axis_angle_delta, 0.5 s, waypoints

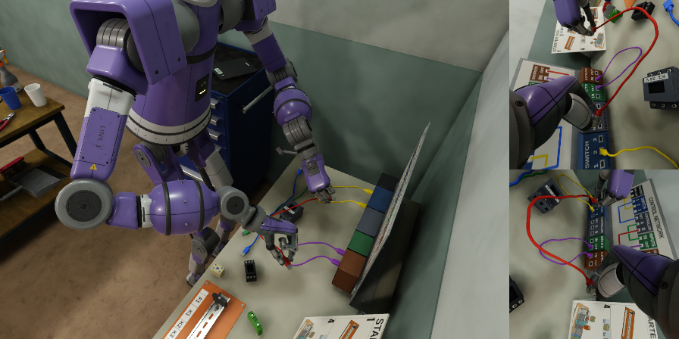R 427 -186 801, 48 -31 -82, 54 84 0, 1, tips 16 36 124, 16 59 125, 7 45 63, -10 43 56. L 436 64 799, 50 28 -82, -50 86 -1, 1, tips 15 -35 124, 16 -58 125, 7 -44 63, -10 -42 56. Base. Camera 562 -591 1526, -36 62 -70, 85 52 2

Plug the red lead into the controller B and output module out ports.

right position: 4.1 6.8 -4.0; rotation: 0.04 -0.01 1.00 29.0; gripper: 0.1; thumb: 0.2 1.3 -0.4; index: 0.2 -1.4 -0.5; middle: 0.0 0.0 0.0; ring: 0.0 -0.1 0.1
left position: 3.4 -2.9 -3.8; rotation: -0.04 -0.01 -1.00 26.8; gripper: 0.0; thumb: 0.1 -1.4 -0.5; index: 0.2 1.4 -0.5; middle: 0.0 0.0 0.0; ring: 0.0 0.0 0.0
base: 0.0 0.0 0.0
